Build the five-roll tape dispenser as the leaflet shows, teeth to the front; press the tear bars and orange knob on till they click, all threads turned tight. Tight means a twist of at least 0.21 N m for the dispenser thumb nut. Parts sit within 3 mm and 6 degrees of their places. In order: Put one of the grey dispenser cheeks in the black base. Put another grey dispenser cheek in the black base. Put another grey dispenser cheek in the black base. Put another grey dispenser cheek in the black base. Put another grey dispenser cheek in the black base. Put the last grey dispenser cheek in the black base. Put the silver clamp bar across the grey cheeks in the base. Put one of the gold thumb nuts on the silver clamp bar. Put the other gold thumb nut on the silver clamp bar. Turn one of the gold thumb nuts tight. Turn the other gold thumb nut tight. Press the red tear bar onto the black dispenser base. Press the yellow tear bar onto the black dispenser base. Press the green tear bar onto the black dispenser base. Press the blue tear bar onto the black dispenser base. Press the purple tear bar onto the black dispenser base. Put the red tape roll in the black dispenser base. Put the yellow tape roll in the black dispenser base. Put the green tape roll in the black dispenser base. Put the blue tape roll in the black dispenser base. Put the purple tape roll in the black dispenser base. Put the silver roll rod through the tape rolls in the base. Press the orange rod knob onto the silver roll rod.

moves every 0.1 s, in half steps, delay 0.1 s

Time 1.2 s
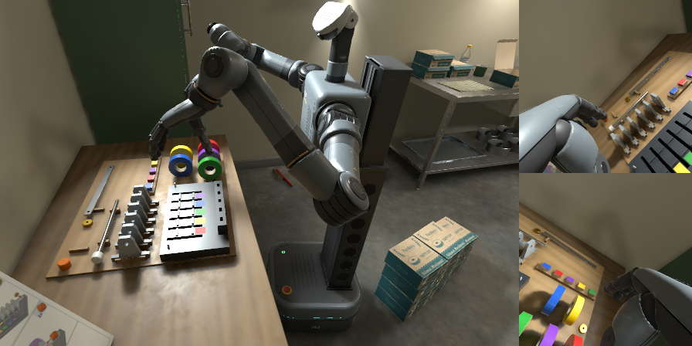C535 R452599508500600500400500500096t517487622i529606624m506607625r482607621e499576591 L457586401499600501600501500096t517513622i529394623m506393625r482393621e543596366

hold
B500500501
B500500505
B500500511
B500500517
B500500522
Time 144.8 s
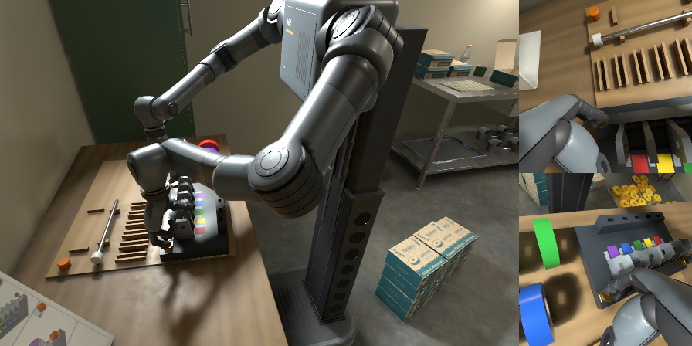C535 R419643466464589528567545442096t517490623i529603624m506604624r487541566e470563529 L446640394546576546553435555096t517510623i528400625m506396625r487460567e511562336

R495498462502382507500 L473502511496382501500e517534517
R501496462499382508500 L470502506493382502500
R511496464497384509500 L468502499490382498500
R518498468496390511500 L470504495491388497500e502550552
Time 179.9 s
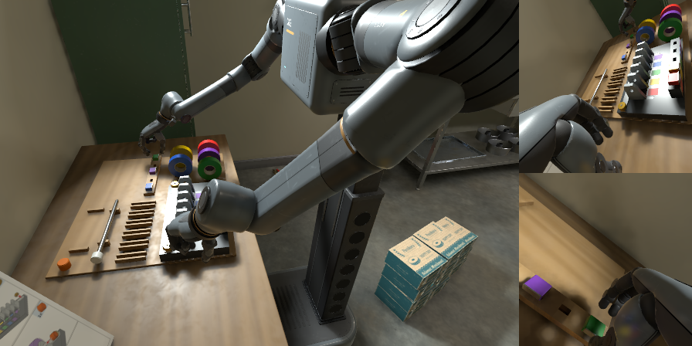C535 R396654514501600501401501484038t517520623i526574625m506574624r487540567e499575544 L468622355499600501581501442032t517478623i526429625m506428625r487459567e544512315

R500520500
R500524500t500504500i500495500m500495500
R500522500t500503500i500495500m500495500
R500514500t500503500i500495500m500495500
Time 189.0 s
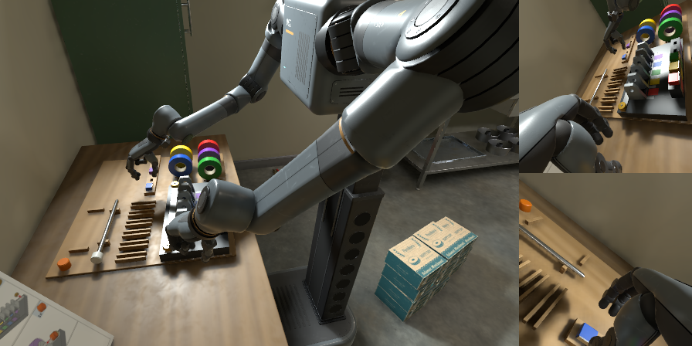C535 R403649462501600502401501484038t516519623i526574625m506574624r487540567e497589521 L468622355499600501581501442032t517478623i526429625m506428625r487459567e544512315

R504526499
hold
hold
hold
R501510503500498500500t500502500i500497500m500498500
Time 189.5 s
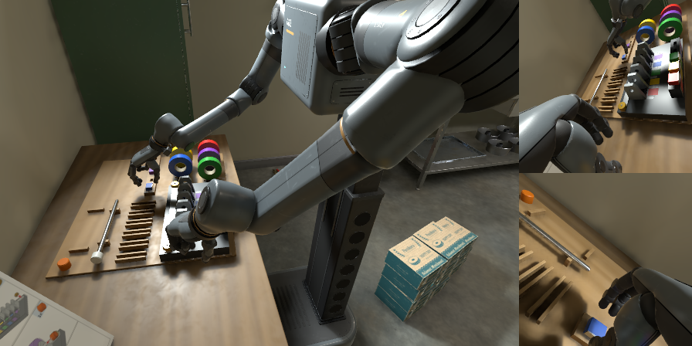C535 R404654462500600502401501484038t516519623i526574625m506574624r487540567e498590519 L468622355499600501581501442032t517478623i526429625m506428625r487459567e544512315

R502520507498498499500t500505500i500495500m500496500
R502526507498498499500
R501526503t500504500i500495500m500496500
R500516500t500504500i500495500m500496500
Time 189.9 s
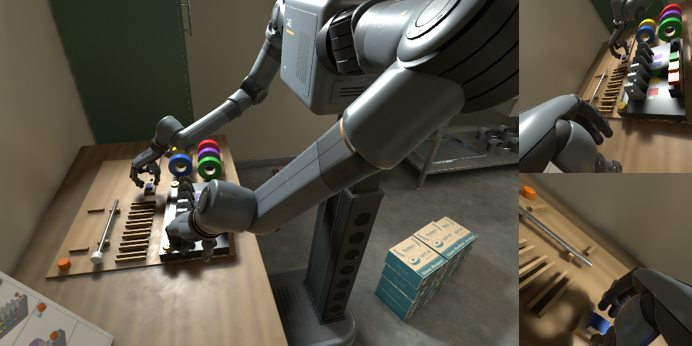C535 R404658463501600501401501483031t516523623i526570625m506571624r487540567e498590519 L468622355499600501581501442032t517478623i526429625m506428625r487459567e544512315

Ri500495500
Rt500504500i500495500m500496500
Rt500504500i500495500m500496501
Rt500499500i500499500m500501500
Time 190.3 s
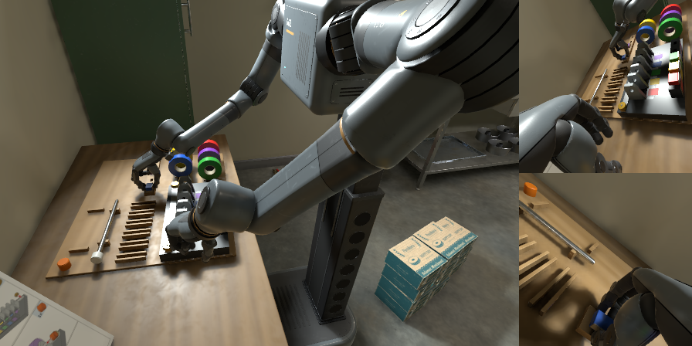C535 R404660463500600501402501483023t516526623i525565625m506567624r487540567e498590519 L468622355499600501581501442032t517478623i526429625m506428625r487459567e544512315

R500498500t502513497i500494498m500495498r500500499
R500484500t503527490i499487495m500488494r500500497
R500462500t505537484i499482493m500483492
R502434501i498481492m500485493r500500497e495488526
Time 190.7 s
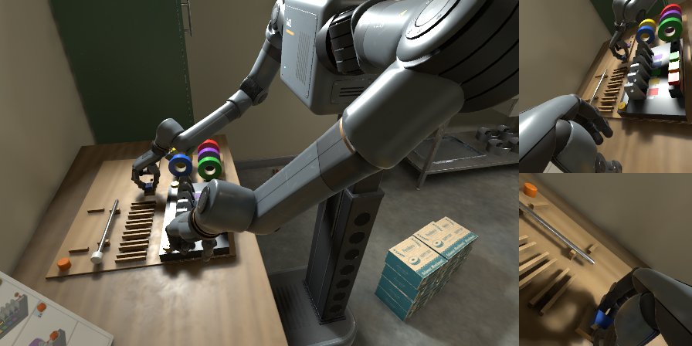C535 R404658463501600501402501483019t516529623i525564625m506565624r487540566e498590519 L468622355499600501581501442032t517478623i526429625m506428625r487459567e544512315

R507410498i498479492m500484493r500500497e494484530
R527404491r500500497e505490527
R551416482r500500497e520498522
R580444474500502500500e539508516
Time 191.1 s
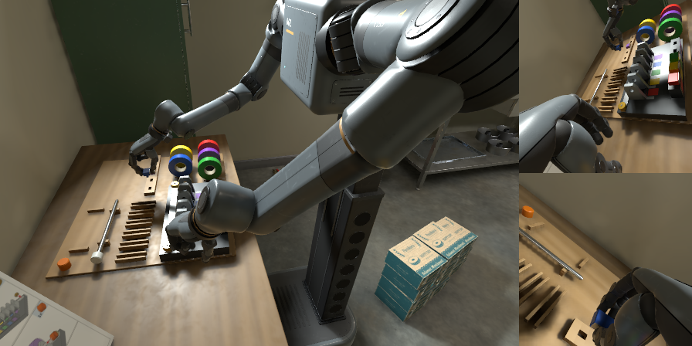C535 R406641462500600501402500483017t516530623i525563625m506565623r487540562e498588525 L468622355499600501581501442032t517478623i526429625m506428625r487459567e544512315

R601472467r500501497e554514509
R614492461500502500500e563516504
R617498459500502500500
R617502459500502500500r500501498
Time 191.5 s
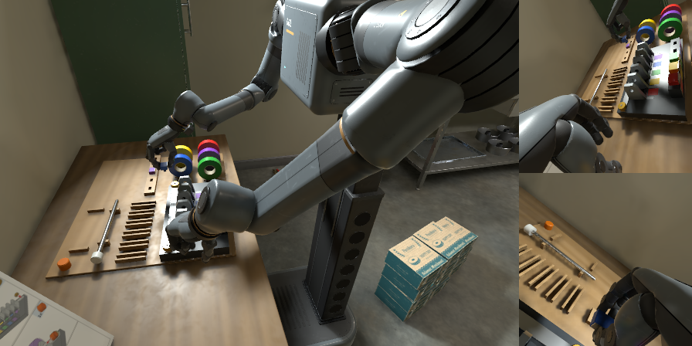C535 R430633454499600501401499484017t516530623i525563625m506565623r487541558e513591527 L468622355499600501581501442032t517478623i526429625m506428625r487459567e544512315

R614502461500502500500
R614500461500502500500
R612504462500502500500e556506493
R602520465500502500500e549502494
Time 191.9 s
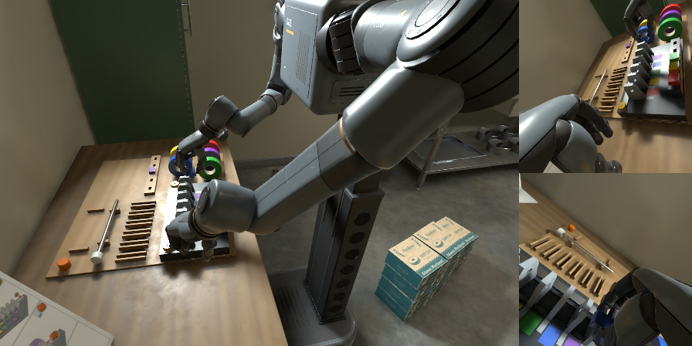C535 R452633446499600501401499485017t516530623i525563625m506565623r486542556e524593526 L468622355499600501581501442032t517478623i526429625m506428625r487459567e544512315

R585536471e543500494
R551544482500500500500e527500497
R517542493
R503524499498500499500
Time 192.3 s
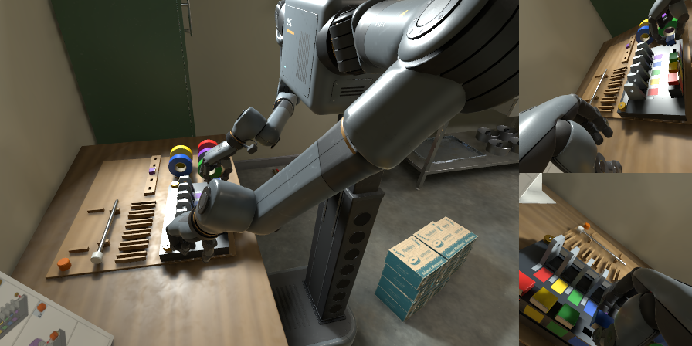C535 R470640440498600501401498486017t516530623i525563625m506565623r486542556e533593525 L468622355499600501581501442032t517478623i526429625m506428625r487459567e544512315

R500508500
hold
hold
R499500502t507539480i498476490m500481492r500501500
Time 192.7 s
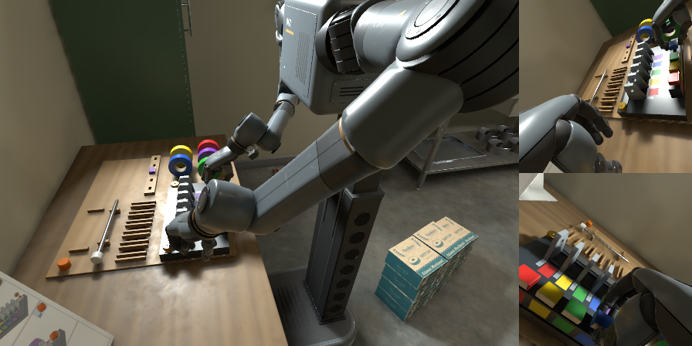C535 R470643440498600500401498486017t516530623i525563625m506565623r486542556e533593525 L468622355499600501581501442032t517478623i526429625m506428625r487459567e544512315

R499502504497502501500t508544476i498474488m500479490
R499502504492502504500t508544475i498473488m500478490
R499506502
R499510502497502501500t508544475
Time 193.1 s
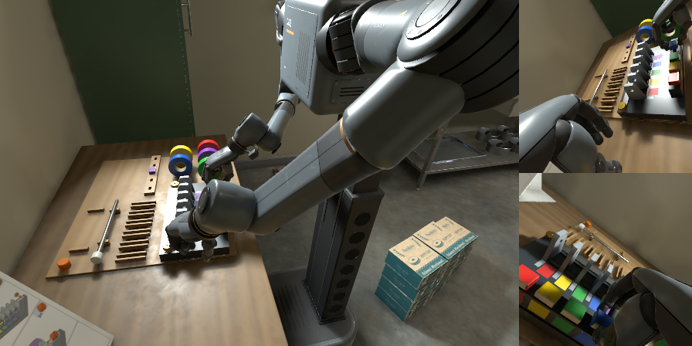C535 R470643440497600498401497487017t516531623i525563625m506564624r486543556e534592526 L468622355499600501581501442032t517478623i526429625m506428625r487459567e544512315

R500512500
R500510500
R500510500
hold
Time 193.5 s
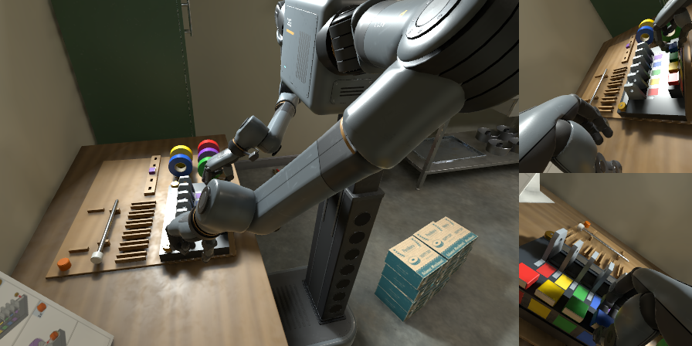C535 R470645440496600497401496488017t516531623i525563625m506564624r486543556e534592526 L468622355499600501581501442032t517478623i526429625m506428625r487459567e544512315

hold
R499502502
R499510502
R500520500
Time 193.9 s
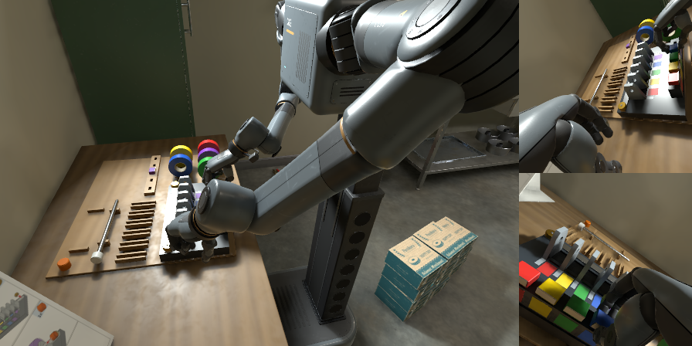C535 R470646440496600497401496488017t516531623i525563625m506564624r486543556e534592526 L468622355499600501581501442032t517478623i526429625m506428625r487459567e544512315

R500526500
R499532502
R499536502
R499540502
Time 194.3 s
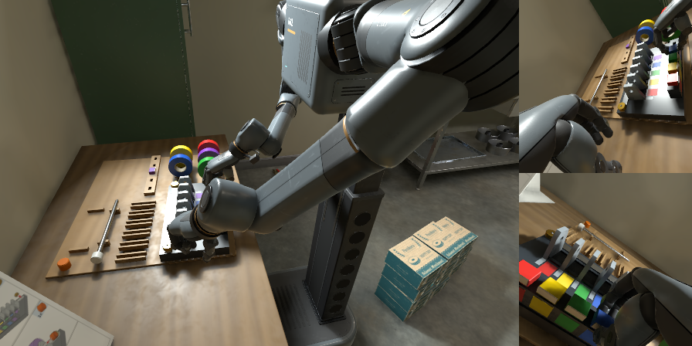C535 R470647440495600496401494488017t516530623i525563624m506564624r486543556e534592526 L469622355499600501581501442032t517478623i526429625m506428625r487459567e544512315

R499540502
hold
R499530502
R499520502
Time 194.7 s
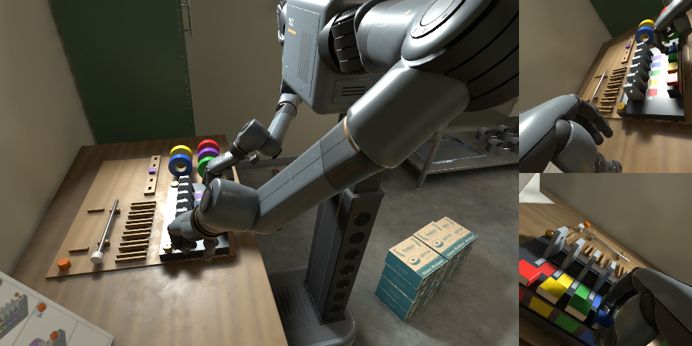C535 R470647440494600496401494488017t515530623i525562624m506564623r486543556e534592525 L469622355499600501581501442032t517478623i526429625m506428625r487459567e544512315

R499510502
R499504502e494498504
R499500502
R499500502
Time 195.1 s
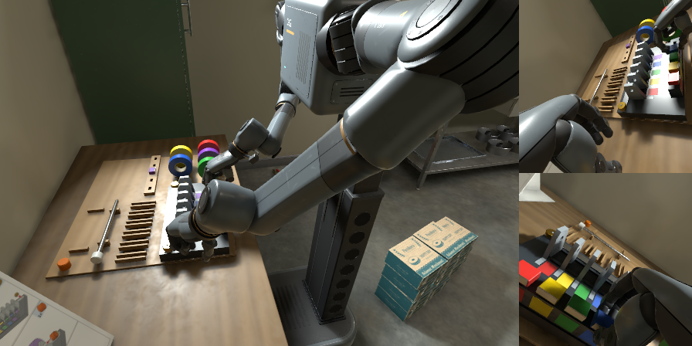C535 R470647440496600497401496488017t515530623i525562624m506564624r486543556e534593526 L468622355499600501581501442032t517478623i526429625m506428625r487459567e544512315

R499500502
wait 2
Rt504526490i499487495m500489495
R500500500t500501500i500499500m500499500
Rt500499500i500501500m500501500
Rt500499500i500501500m500502500
R502500501t500499500i500502500m500502500
